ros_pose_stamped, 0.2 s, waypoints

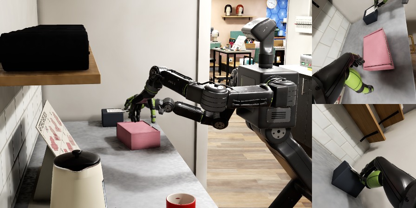R 580 -499 83, 80 -27 -54, 56 0 83, 0, tips 15 40 124, 21 54 126, 4 52 125, -12 48 122, -27 50 110. L 556 -8 140, -1 11 -99, -61 79 9, 80, tips 15 0 124, 21 -95 126, 4 -94 125, -13 -94 122, -28 -96 107. Base. Camera 815 1769 576, -17 -97 -20, -99 17 0
right_pose: {position: {x: 0.5803, y: -0.4988, z: 0.0829}, orientation: {x: 0.663, y: 0.576, z: 0.241, w: 0.413}}
right_gripper: {position: 0.0000}
right_thumb: {thumb_x: 0.0150, thumb_y: 0.0403, thumb_z: 0.1237}
right_index: {index_x: 0.0208, index_y: 0.0540, index_z: 0.1257}
right_middle: {middle_x: 0.0037, middle_y: 0.0524, middle_z: 0.1246}
right_ring: {ring_x: -0.0124, ring_y: 0.0482, ring_z: 0.1216}
right_little: {little_x: -0.0271, little_y: 0.0504, little_z: 0.1096}
left_pose: {position: {x: 0.5556, y: -0.0081, z: 0.1402}, orientation: {x: -0.321, y: 0.946, z: 0.054, w: 0.012}}
left_gripper: {position: 0.0797}
left_thumb: {thumb_x: 0.0148, thumb_y: 0.0004, thumb_z: 0.1240}
left_index: {index_x: 0.0212, index_y: -0.0945, index_z: 0.1257}
left_middle: {middle_x: 0.0039, middle_y: -0.0942, middle_z: 0.1255}
left_ring: {ring_x: -0.0125, ring_y: -0.0944, ring_z: 0.1218}
left_little: {little_x: -0.0280, little_y: -0.0958, little_z: 0.1067}
base: {forward: 0.0000, left: 0.0000, turn_left: 0.000}

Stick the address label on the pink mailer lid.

right_pose: {position: {x: 0.5840, y: -0.4988, z: 0.0972}, orientation: {x: 0.664, y: 0.577, z: 0.240, w: 0.411}}
right_thumb: {thumb_x: 0.0161, thumb_y: 0.0520, thumb_z: 0.1194}
right_index: {index_x: 0.0202, index_y: 0.0450, index_z: 0.1224}
right_middle: {middle_x: 0.0038, middle_y: 0.0490, middle_z: 0.1231}
right_ring: {ring_x: -0.0119, ring_y: 0.0465, ring_z: 0.1207}
right_little: {little_x: -0.0275, little_y: 0.0507, little_z: 0.1095}
left_pose: {position: {x: 0.5556, y: -0.0083, z: 0.1402}, orientation: {x: -0.321, y: 0.946, z: 0.054, w: 0.012}}
left_gripper: {position: 0.0799}
left_thumb: {thumb_x: 0.0149, thumb_y: 0.0005, thumb_z: 0.1240}
left_middle: {middle_x: 0.0039, middle_y: -0.0944, middle_z: 0.1255}
left_ring: {ring_x: -0.0125, ring_y: -0.0946, ring_z: 0.1217}
left_little: {little_x: -0.0280, little_y: -0.0961, little_z: 0.1068}
base: {forward: 0.0000, left: 0.0001, turn_left: 0.000}
